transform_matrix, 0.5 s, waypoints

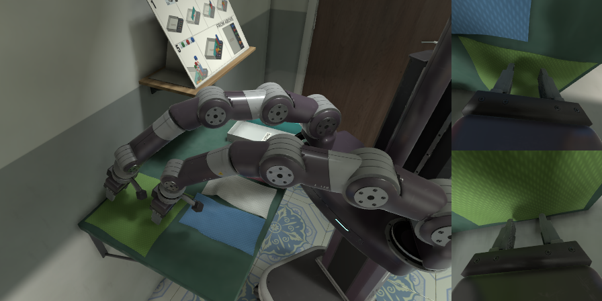R 676 -386 32, 33 -40 -85, 77 63 0, 50. L 554 -234 30, 24 -31 -92, 78 63 -1, 50. Base. Camera 565 320 704, -29 -71 -64, -92 39 -1
right matrix: -0.542 0.773 0.331 0.676 0.660 0.635 -0.401 -0.386 -0.520 0.001 -0.854 0.032; gripper: 0.050
left matrix: -0.579 0.780 0.238 0.554 0.717 0.626 -0.306 -0.234 -0.388 -0.006 -0.922 0.030; gripper: 0.050
base: 0.000 0.000 0.000

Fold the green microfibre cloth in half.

right matrix: -0.542 0.772 0.332 0.676 0.660 0.635 -0.400 -0.385 -0.520 0.002 -0.854 0.020
left matrix: -0.579 0.780 0.239 0.556 0.717 0.626 -0.306 -0.229 -0.388 -0.006 -0.922 0.017
